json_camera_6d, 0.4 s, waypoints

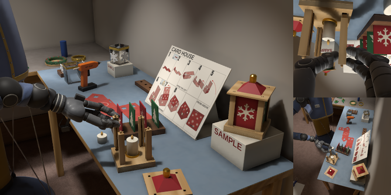R -115 80 1114, 85 32 42, -29 -37 88, 13, tips 0 -18 176, 15 18 178, -15 18 179. Base. Camera 644, -1 -92 -39
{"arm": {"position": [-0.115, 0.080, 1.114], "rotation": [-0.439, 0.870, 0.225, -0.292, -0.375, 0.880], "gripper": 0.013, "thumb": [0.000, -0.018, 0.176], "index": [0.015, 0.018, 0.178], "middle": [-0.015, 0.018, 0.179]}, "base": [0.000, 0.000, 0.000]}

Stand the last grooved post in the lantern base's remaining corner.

{"arm": {"position": [-0.115, 0.089, 1.118], "rotation": [-0.435, 0.872, 0.225, -0.284, -0.370, 0.885], "gripper": 0.000, "thumb": [0.000, -0.006, 0.172], "index": [0.015, 0.010, 0.175], "middle": [-0.015, 0.008, 0.176]}, "base": [0.000, 0.000, 0.000]}
